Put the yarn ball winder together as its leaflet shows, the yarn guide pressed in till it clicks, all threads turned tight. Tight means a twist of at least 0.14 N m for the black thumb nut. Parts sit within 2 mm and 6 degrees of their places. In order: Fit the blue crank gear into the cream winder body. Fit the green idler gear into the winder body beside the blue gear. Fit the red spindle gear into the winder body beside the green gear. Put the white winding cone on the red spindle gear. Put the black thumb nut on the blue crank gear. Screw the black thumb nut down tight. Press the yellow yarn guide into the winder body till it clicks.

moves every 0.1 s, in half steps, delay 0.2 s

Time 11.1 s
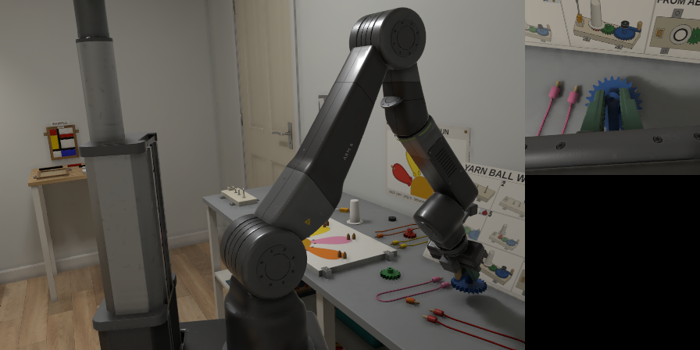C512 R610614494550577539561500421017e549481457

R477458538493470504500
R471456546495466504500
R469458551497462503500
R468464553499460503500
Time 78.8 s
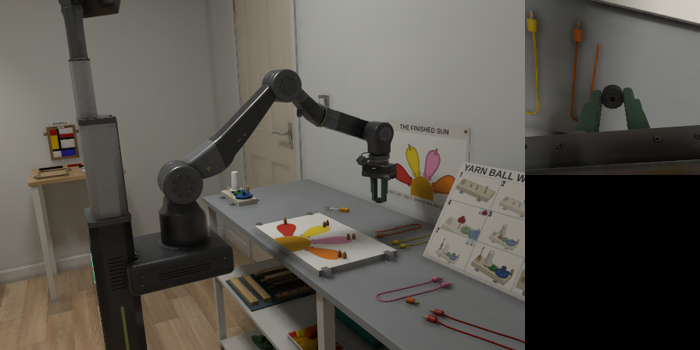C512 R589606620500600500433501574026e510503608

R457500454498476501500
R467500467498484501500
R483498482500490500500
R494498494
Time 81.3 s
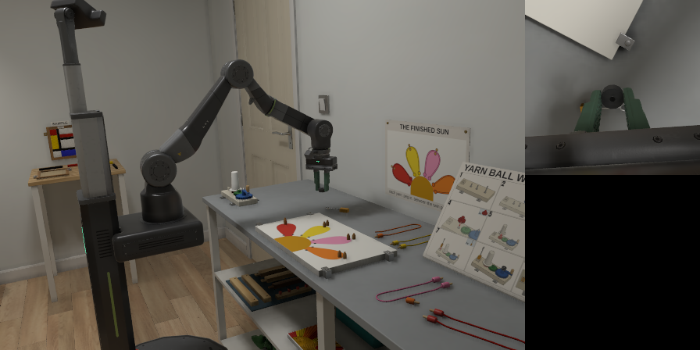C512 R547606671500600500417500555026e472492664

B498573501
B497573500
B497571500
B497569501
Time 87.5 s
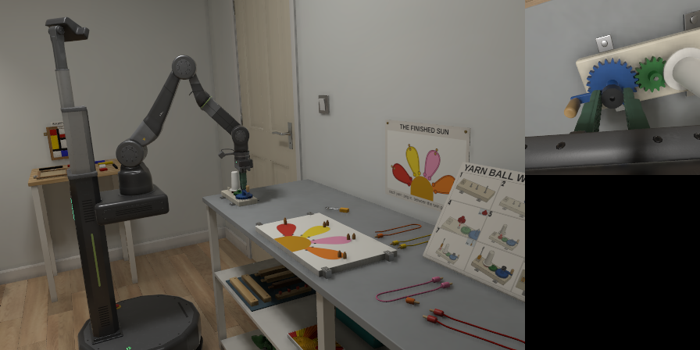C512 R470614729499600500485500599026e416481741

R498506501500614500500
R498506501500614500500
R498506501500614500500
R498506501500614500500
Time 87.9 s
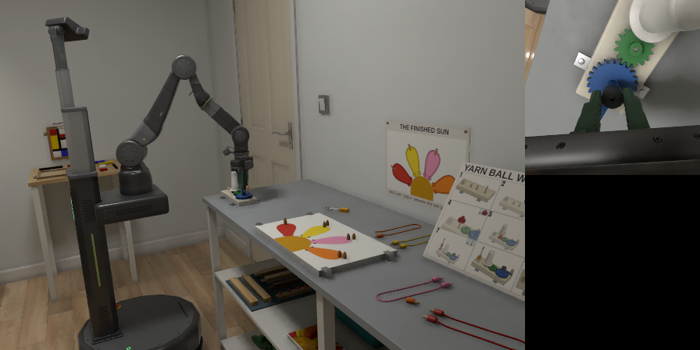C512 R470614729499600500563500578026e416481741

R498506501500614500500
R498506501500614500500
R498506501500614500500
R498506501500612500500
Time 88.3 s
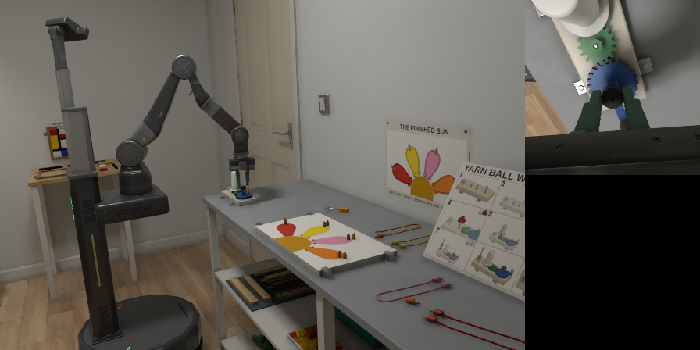C512 R470614729500600501600500505026e416481741

R498506501500612500500
R498506501500614500500
R498506501500606500500
R498506501500568500500
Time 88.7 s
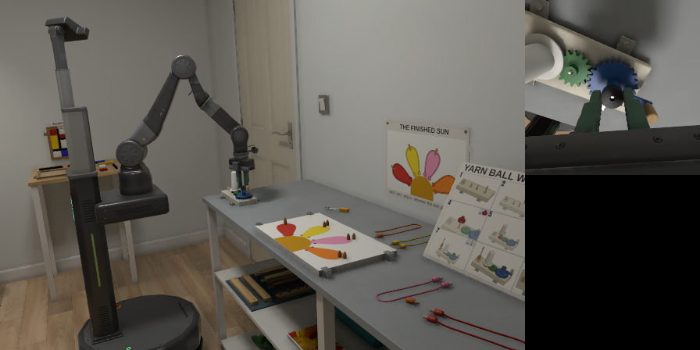C512 R470614729501600501571500430026e416481741

hold
hold
hold
R498506501501502502510
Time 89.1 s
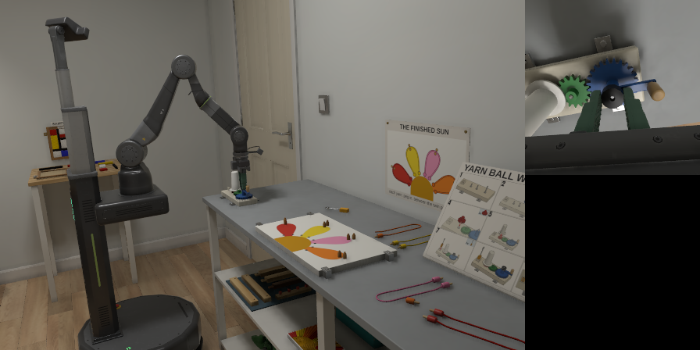C512 R470614729501600500528500404026e416481741

R498506501501502502508
R498506501500500500500
hold
R498498501500476500500
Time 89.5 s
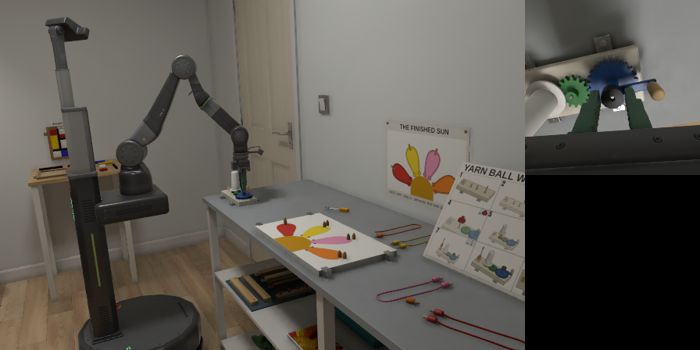C512 R470614729500600501528500404036e416481741

R498498501500432500500
R498498501500400500500
R497498499500392500500
R497498499499390498500
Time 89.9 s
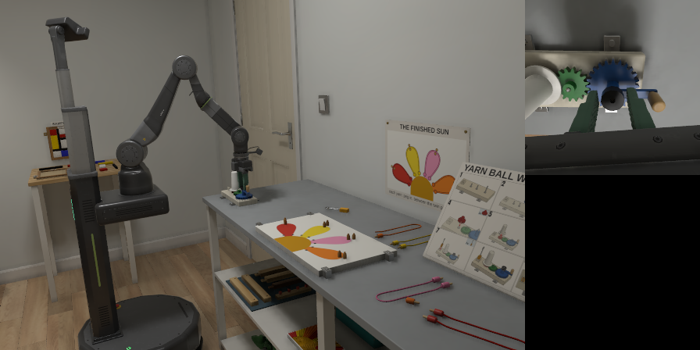C512 R470615729500600500558500418034e416482741

R498498501499390498500
R496498501500390500500
R498498501500390500500
R498498501500390500500
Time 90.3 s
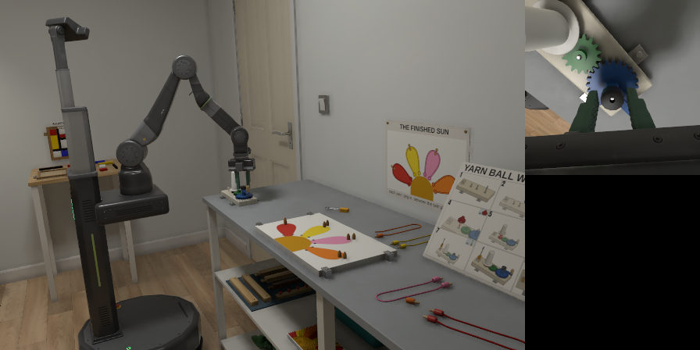C512 R470615729500600500599500486034e416481741

R498498501500390500500
R498498501499388498500
R497498499499388498500
R497498499500390500500
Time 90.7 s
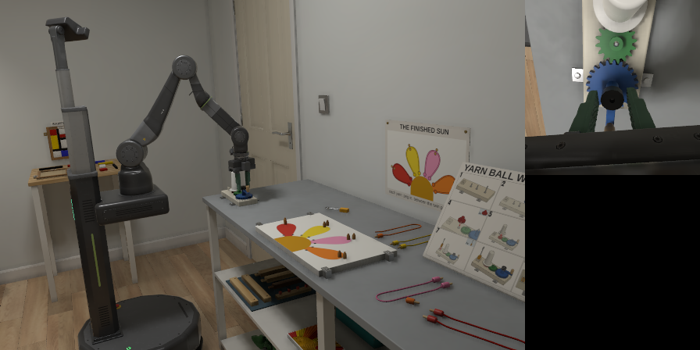C512 R470615729500600500578500563034e416481741

R498498501500390500500
R498498501500390500500
R498498501499390498500
R498498501499390498500
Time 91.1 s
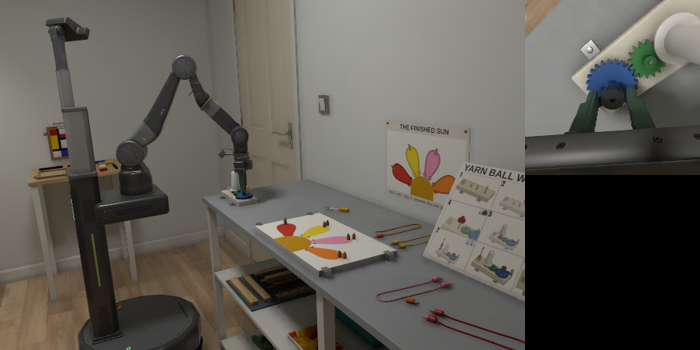C512 R470614729501600501506499600034e416481741

R496498501497390499500
R498498501497390499500
R498498501500390500500
R497498499500390500500
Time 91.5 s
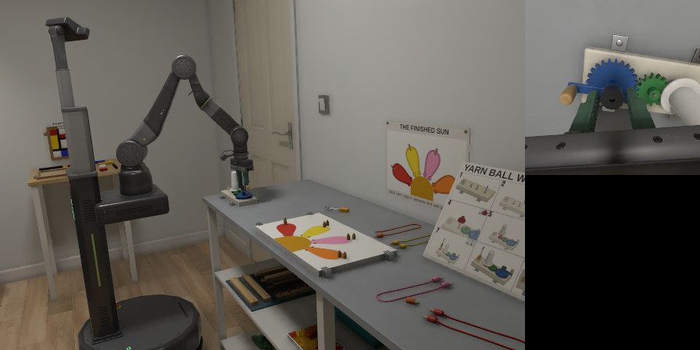C512 R470614729501600500431501573034e416481741

R497498499500388500500
R498498501499388498500
R498498501499390498500
R496498501500390500500
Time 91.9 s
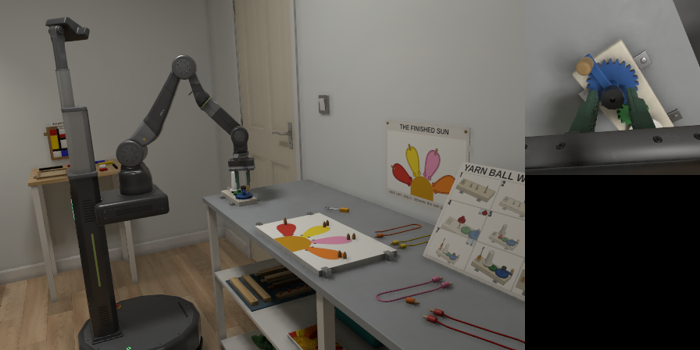C512 R470614729501600501400501499034e416481741

R498498501500390500500
R497498499499390498500
R497498499499390498500
R498498501499414498500
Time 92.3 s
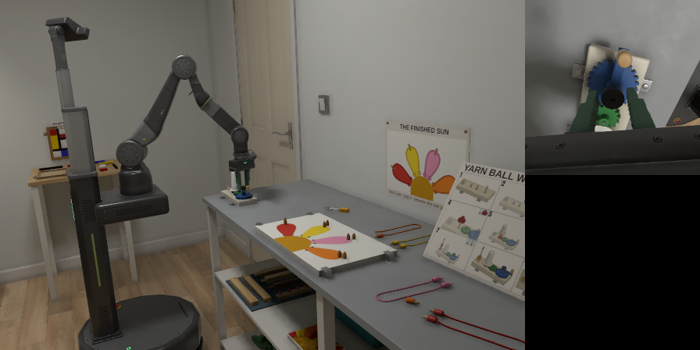C512 R470614729500600501433501426034e416481741

R498498501500458500500
hold
hold
R498498501500500500486
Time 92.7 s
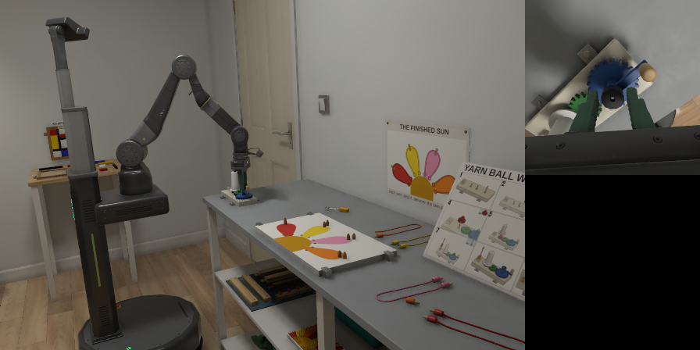C512 R470614729500600501476501403034e416481741

hold
hold
hold
hold
hold
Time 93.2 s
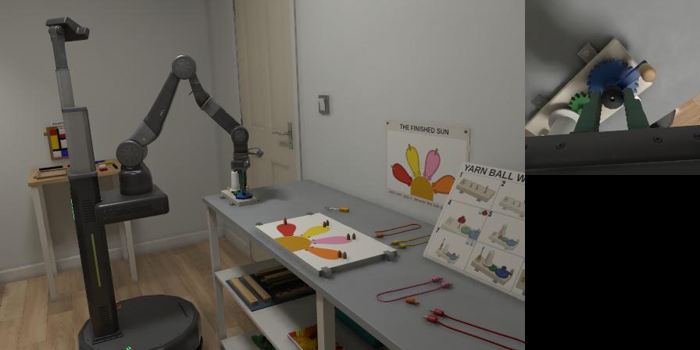C512 R470614729500600501476501403026e416481741

R498500501499524498492
R498500501500568500500
R498500501500600500500
R498500501500610500500
R498500501500612500500
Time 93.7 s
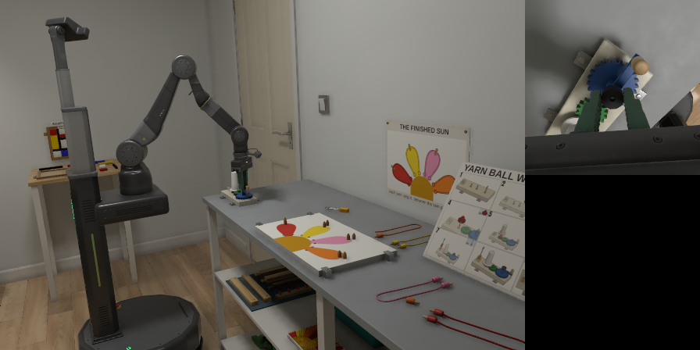C512 R470614729500600501446501416026e416481741

R498500501500612500500
R498500501500610500500
R498500501502610499500
R498500501502612499500
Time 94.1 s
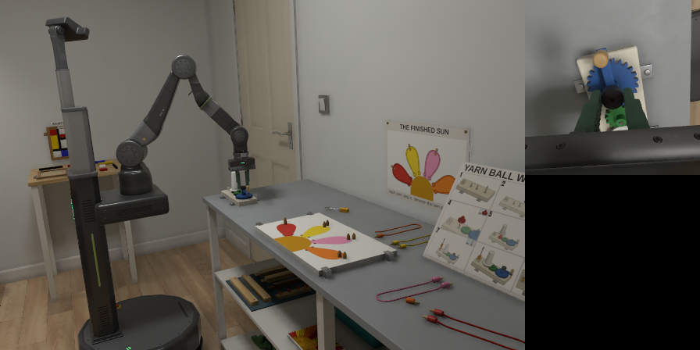C512 R470614729501600500401501483026e416481741

R498500501501612502500
R498500501501610502500
R498500501502610499500
R498500501502612499500
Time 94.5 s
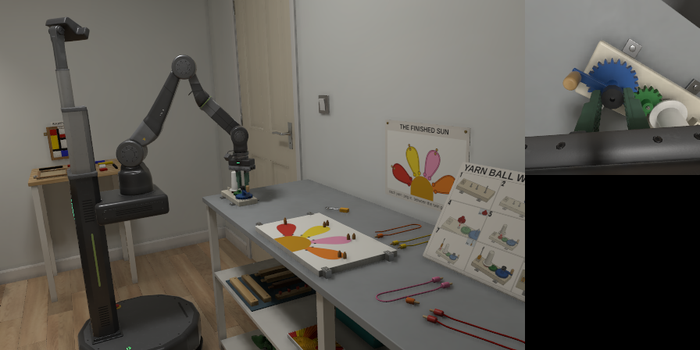C512 R470614729501600500421501561026e416481741

R498500501502612499500
R498500501501612502500
R498500501503612501500
R498500501502610499500
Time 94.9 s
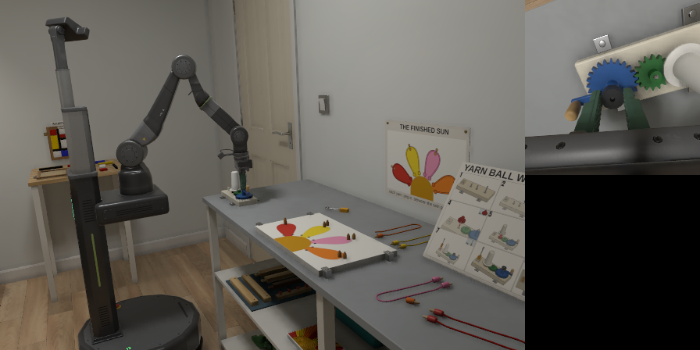C512 R470614729501600500491500600026e416481741

R498500501502610499500
R498500501502612499500
R498500501502612499500
R498500501502612499500
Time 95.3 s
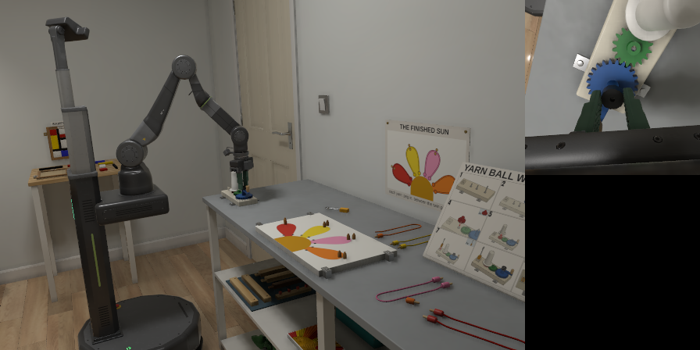C512 R470614729500600500567500574026e416481741

R498500501502610499500
R498500501500610500500
R498500501500612500500
R498500501502612499500
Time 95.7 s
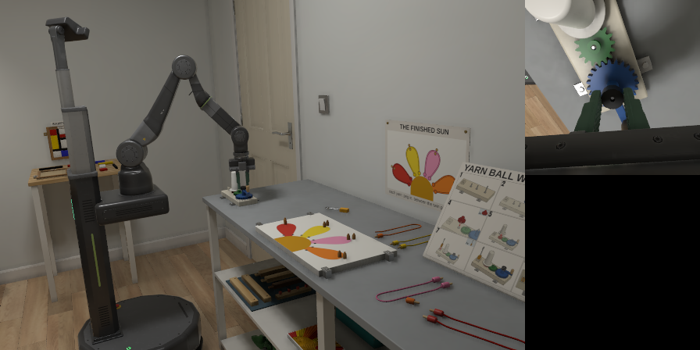C512 R470614729500600500600500501026e416481741

R498500501500610500500
R498500501500610500500
R498500501500612500500
R498500501500588500500
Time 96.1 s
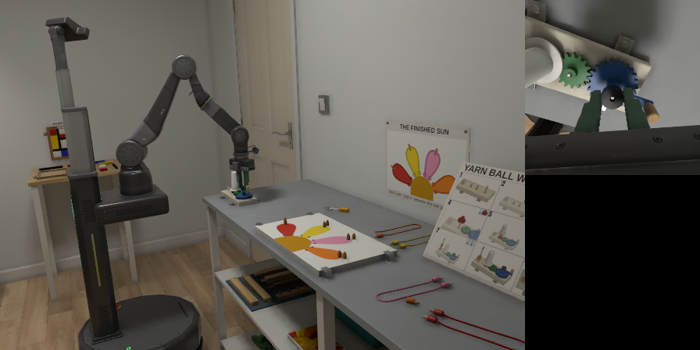C512 R470614729500600500569500427026e416481741

R498500501500542500500
hold
hold
R498500501500500500510
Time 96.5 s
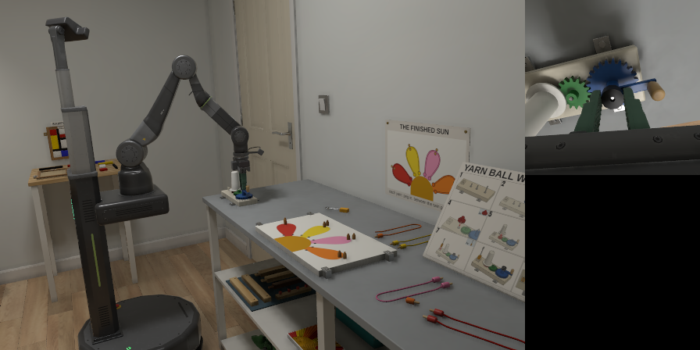C512 R470614729500600500525500403026e416481741

R498500501500500500508
hold
hold
R498498501500492500500
R497498499500454500500
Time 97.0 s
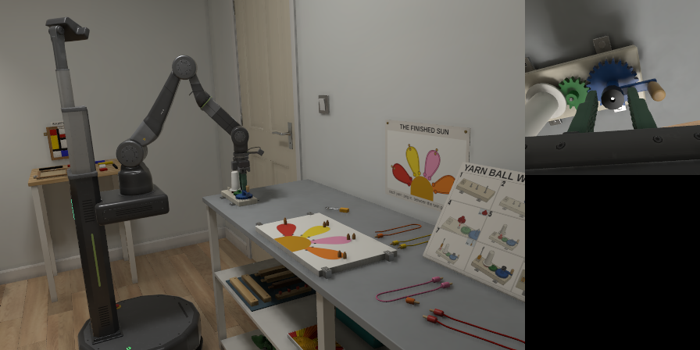C512 R470614729500600500525500403036e416481741

R497498499499414498500
R498498501499394498500
R496498501500390500500
R498498501500390500500
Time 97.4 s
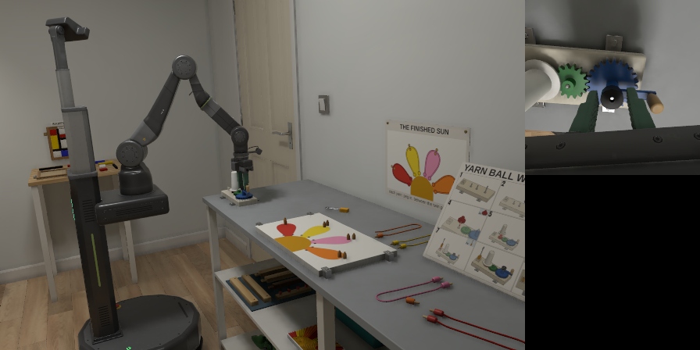C512 R470614729500600500563500422034e416481741

R498498501500390500500
R498498501500390500500
R497500499500390500500
R497500499500390500500
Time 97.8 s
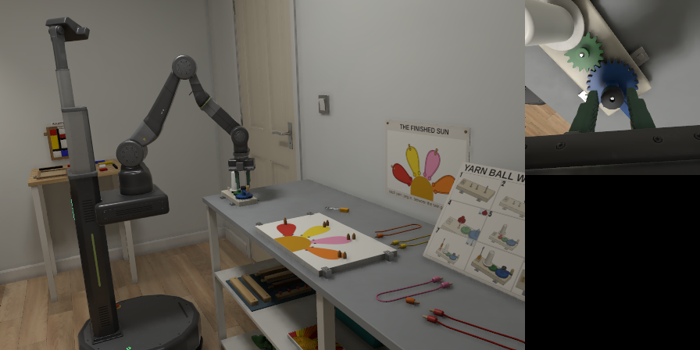C512 R470614729500600500600500493034e416481741

R498498501499390498500
R498498501499390498500
R496498501500388500500
R498498501500388500500
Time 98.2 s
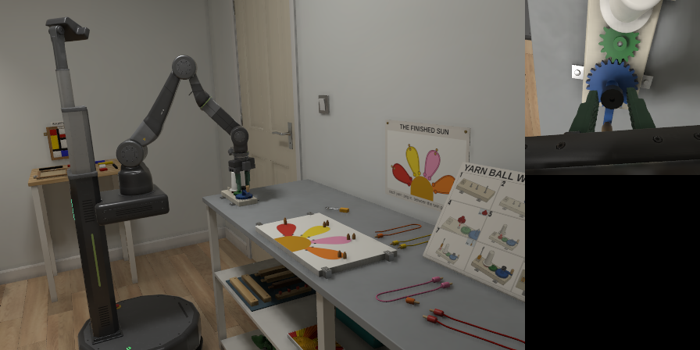C512 R470614729501600500573499568034e416481741

R498498501500390500500
R497498499499390498500
R497498499499390498500
R498498501498390501500
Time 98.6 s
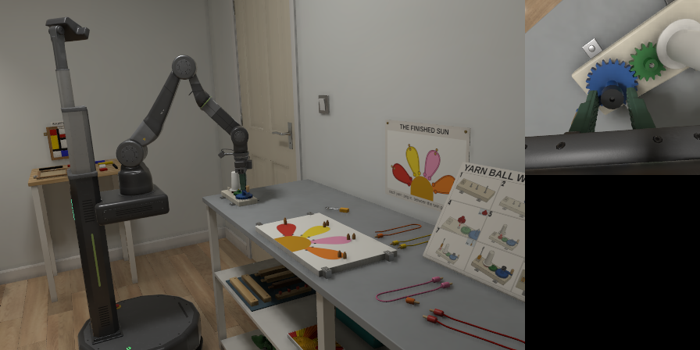C512 R470614729501600501499499600034e416481741

R498500501498390501500
R498500501499390498500
R498498501499390498500
R498498501500390500500
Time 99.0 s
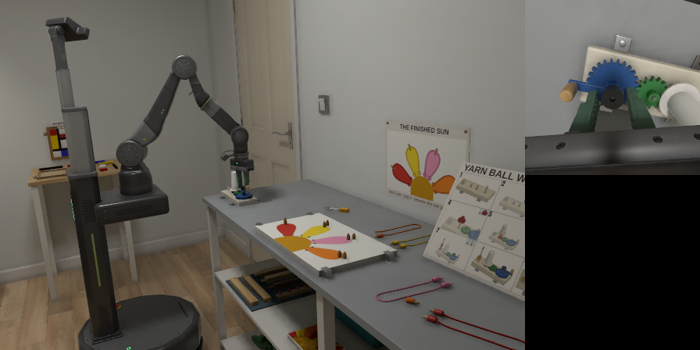C512 R470615729501600500426500567034e416481741

R498498501500388500500
R497498499500388500500
R496498499499390498500
R496498501499390498500
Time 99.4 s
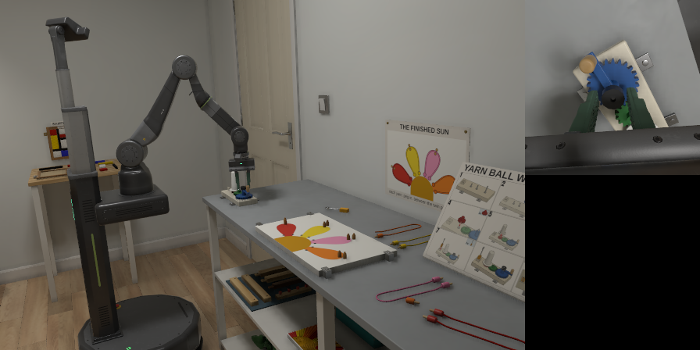C512 R470614729501600501400501491034e416481741

R498498501499390498500
R498498501500390500500
R498498501500398500500
R498498501500434500500
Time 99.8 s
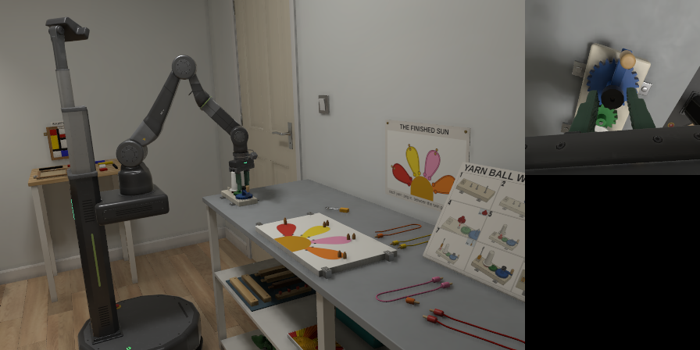C512 R470614729501600501438501421034e416481741

hold
hold
R497500499499500498486
hold
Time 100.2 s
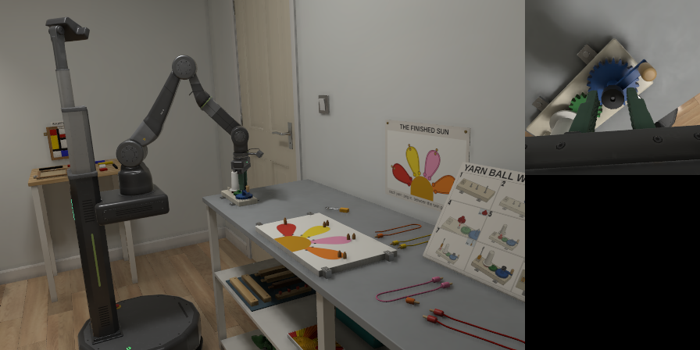C512 R470614729500600501473501404034e416481741

R498498501
hold
hold
hold
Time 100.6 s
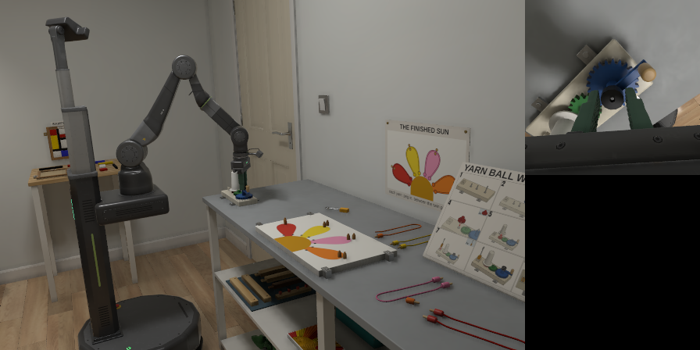C512 R470614729501600501474501404027e416481741

R498498501500508500500
R498498501500546500492
R498498501500586500500
R498498501500606500500
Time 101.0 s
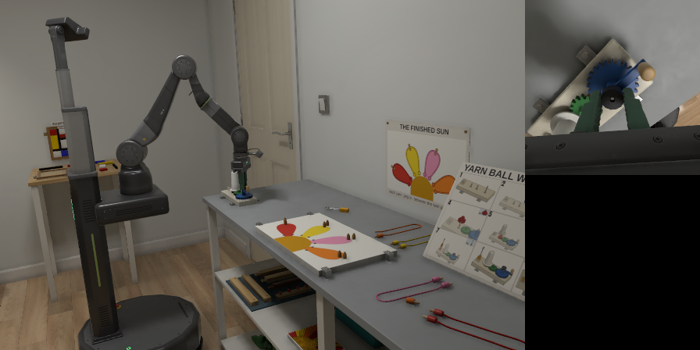C512 R470614729501600501467501405026e416481741

R498498501502610499500
R498498501502610499500
R498498501501610502500
R498498501502612499500
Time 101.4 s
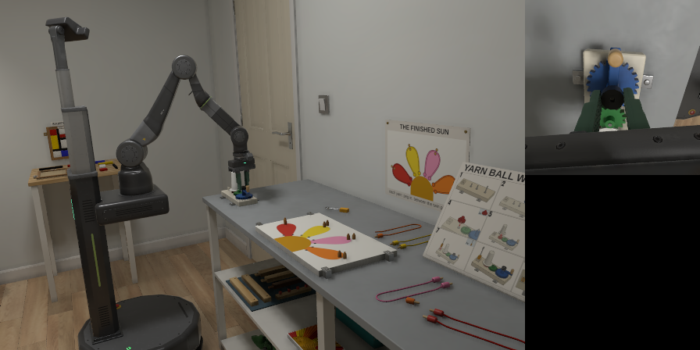C512 R470615729501600500411501455026e416481741

R498498501502612499500
R498498501503610501500
R498498501502610499500
R498498501500610500500
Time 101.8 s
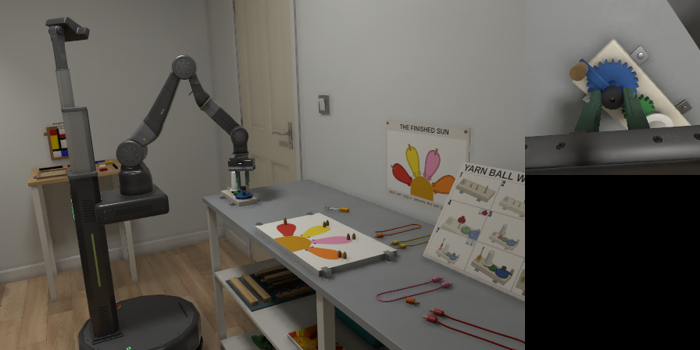C512 R470615729501600500407501535026e416481741

R498498501500610500500
R498498501502610499500
R498498501502610499500
R498498501500612500500
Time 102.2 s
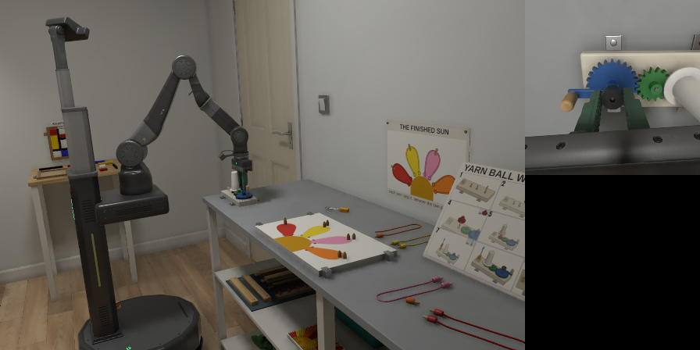C512 R470615729501600500462500592026e416481741

R498498501502612499500
R498498501502610499500
R498498501502610499500
R498498501502610499500
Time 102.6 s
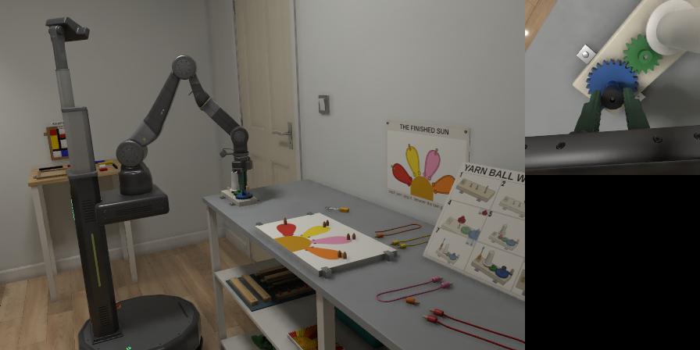C512 R470615729501600500542500591026e416481741

R498500501502610499500
R498500501502610499500
R498500501502610499500
R498500501502610499500
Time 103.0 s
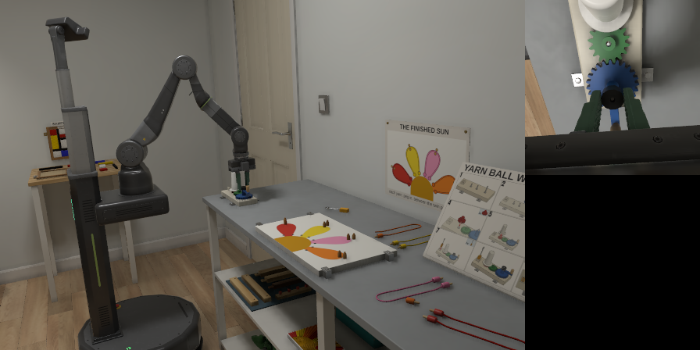C512 R470615729500600500595500531026e416481741

R498500501502612499500
R498500501500612500500
R498500501500610500500
R498500501500610500500
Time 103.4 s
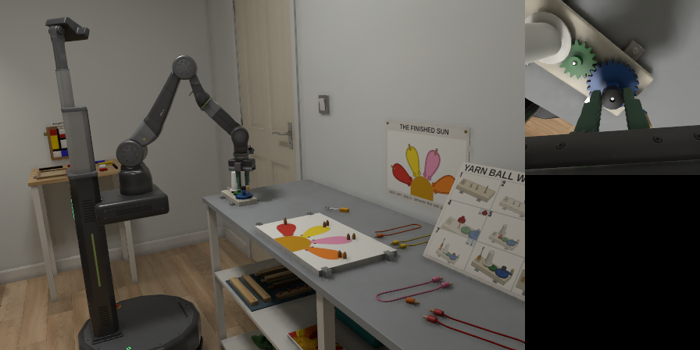C512 R470615729500600500587500451026e416482741

R498500501500602500500
R498500501500564500500
R498500501500524500500
hold
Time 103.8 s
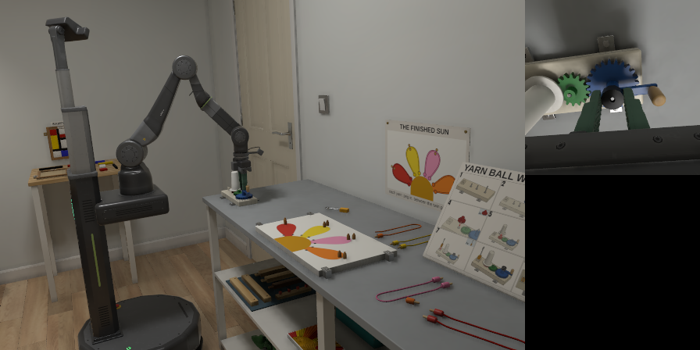C512 R470615729500600500530500405026e416482741

hold
R498500501500500500510
R498500501500500500508
hold
hold
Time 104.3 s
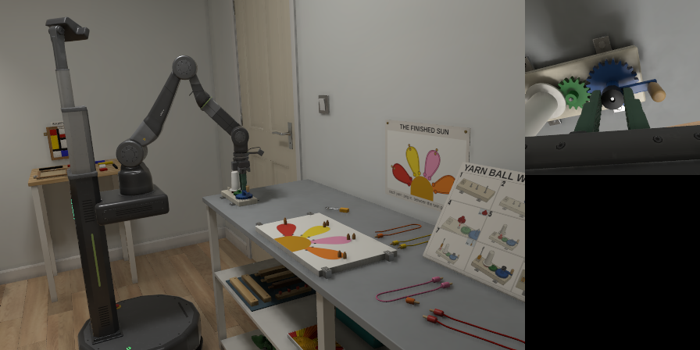C512 R470615729500600500526500403026e416482741

R498498501499492498500
R497498499499454498500
R496496499500414500500
R498498501500394500500
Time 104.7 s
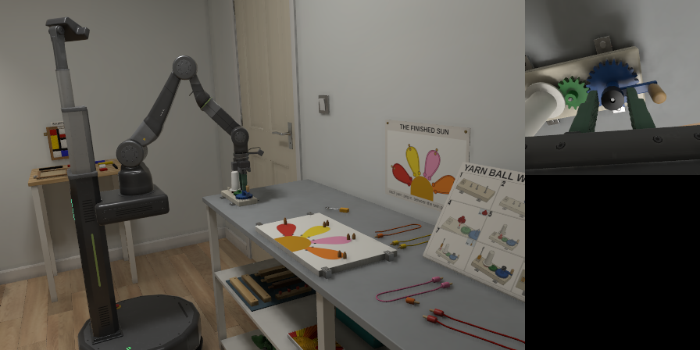C512 R470615729500600500532500405034e416482741

R498498501500390500500
R498498501500390500500
R498498501500390500500
R498498501500390500500
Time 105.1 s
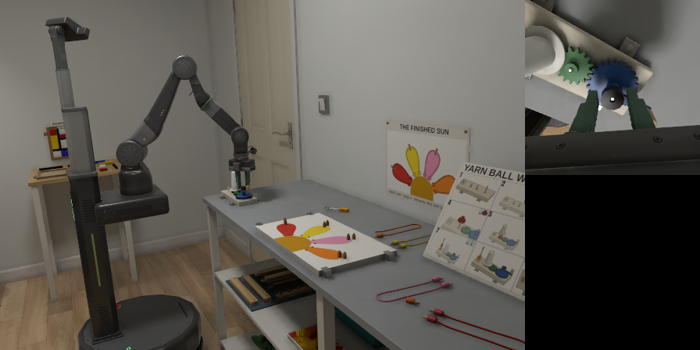C512 R470615729500600500589500455034e416482741

R497498499500390500500
R497498499499390498500
R498498501499388498500
R496498501500388500500
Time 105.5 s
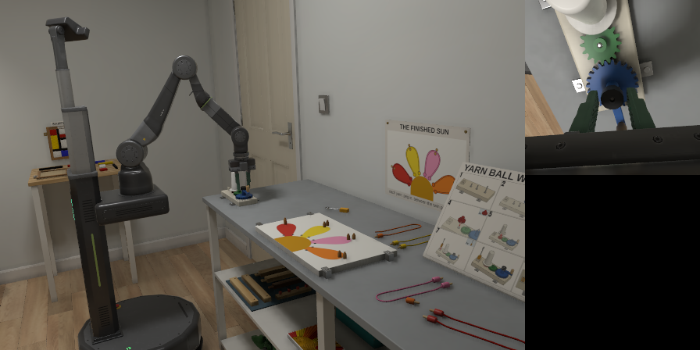C512 R470615729500600500594500534034e416482741

R498498501500390500500
R498498501500390500500
R498498501500390500500
R498498501499390498500
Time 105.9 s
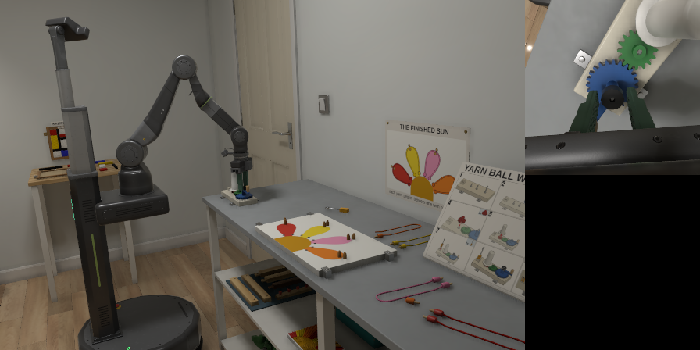C512 R470615729501600500538499592034e416481741

R497498499499390498500
R497498499500390500500
R498498501498390501500
R498498501499390498500
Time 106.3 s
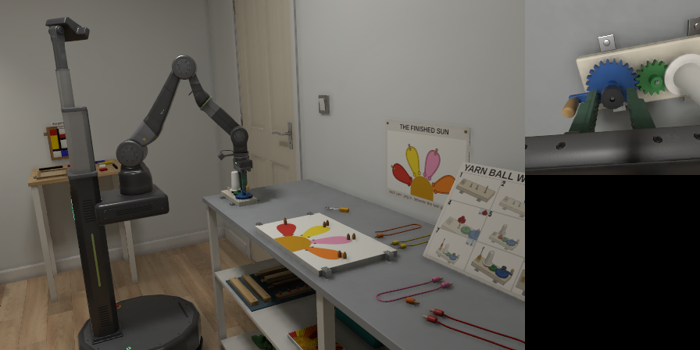C512 R470615729501600501459500591034e416481741

R496498501499388498500
R497498499499388498500
R498498501500390500500
R498498501500390500500
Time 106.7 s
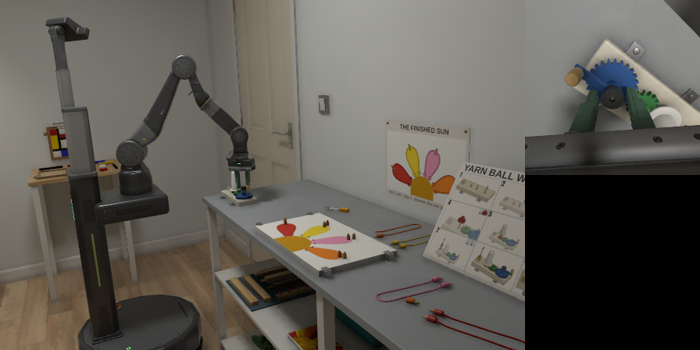C512 R470615729501600501405501531034e416481741

R498498501499390498500
R497498499499390498500
R497498499499390498500
R498498501499390498500
